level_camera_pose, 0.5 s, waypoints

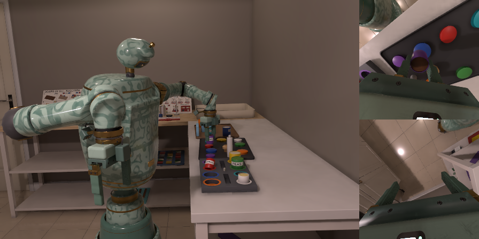R -172 297 690, 1 100 -1, 35 1 93, 110. L 149 406 1570, 0 100 0, 72 0 70, 40. Base. Camera 490, -1 19 98, 100 4 0
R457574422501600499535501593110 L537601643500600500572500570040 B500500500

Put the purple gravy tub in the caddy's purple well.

L531601593500600500572500570030
